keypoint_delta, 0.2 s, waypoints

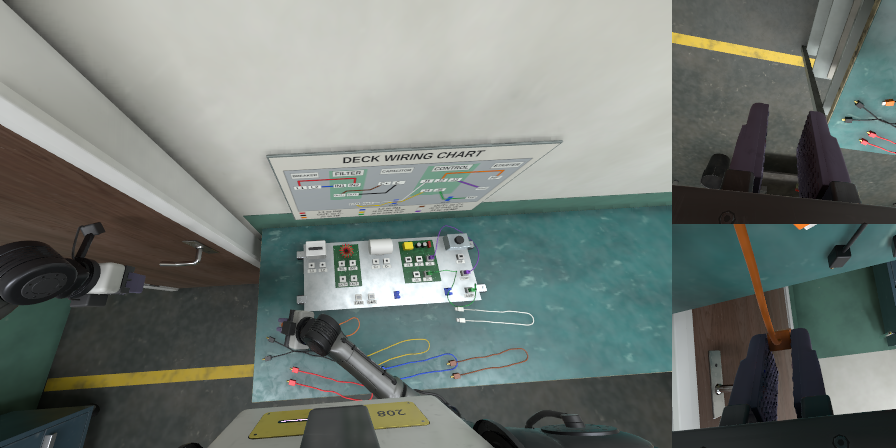R -157 754 -40, -72 69 9, -12 1 -99, 14. L -458 514 55, 0 100 0, 100 0 7, 24. Base. Head -4 69. Camera 851, 0 93 36, 100 0 0

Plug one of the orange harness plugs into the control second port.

R522438532523525408553525427 L500500500500500500500500501 B500500500 E503498
